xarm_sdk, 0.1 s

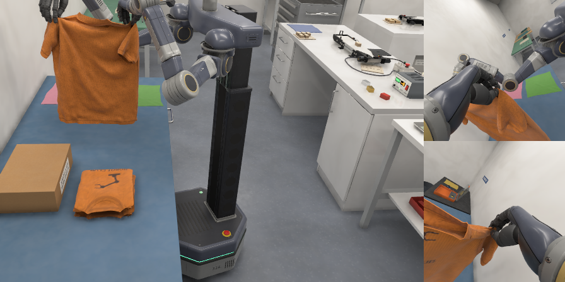R 624 -45 1340, 29 40 -87, 50 71 49, 0, tips 14 47 121, 24 57 126, 4 58 126, -13 51 122, -28 52 109. L 358 31 1342, 3 -50 -87, -7 86 -50, 0, tips 15 -48 121, 23 -57 126, 3 -54 124, -12 -50 122, -27 -52 109. Base. Camera 691 1473 1727, -38 -77 -52, -91 40 7
right.set_servo_cartesian([623.7, -45.3, 1339.5, 150.3, 0.0, 144.8])
right.set_gripper_position(0)
right.move_thumb(14.4, 47.4, 120.7)
right.move_index(23.7, 56.8, 125.7)
right.move_middle(4.1, 57.5, 125.5)
right.move_ring(-12.5, 50.6, 122.0)
right.move_little(-28.1, 52.4, 109.4)
left.set_servo_cartesian([358.2, 31.1, 1342.2, -150.0, -0.3, -175.4])
left.set_gripper_position(0)
left.move_thumb(15.0, -47.7, 121.1)
left.move_index(22.8, -57.3, 125.9)
left.move_middle(3.0, -54.2, 124.3)
left.move_ring(-12.4, -50.0, 121.7)
left.move_little(-27.5, -51.6, 109.3)
base.move(0.0, 0.0, 0.0)

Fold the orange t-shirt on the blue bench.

right.set_servo_cartesian([624.8, -42.4, 1339.8, 150.3, 0.1, 144.8])
right.move_thumb(19.8, 76.4, 102.6)
right.move_index(19.1, 33.6, 114.7)
right.move_middle(4.2, 44.8, 119.5)
right.move_ring(-12.5, 50.5, 122.0)
right.move_little(-28.0, 52.4, 109.4)
left.set_servo_cartesian([359.2, 34.0, 1341.6, -150.0, -0.3, -175.4])
left.move_thumb(20.5, -77.4, 102.3)
left.move_index(19.2, -34.0, 114.8)
left.move_middle(4.3, -44.8, 119.9)
left.move_ring(-12.5, -50.4, 121.7)
left.move_little(-27.4, -52.0, 109.3)
base.move(-0.6, -1.6, 0.0)
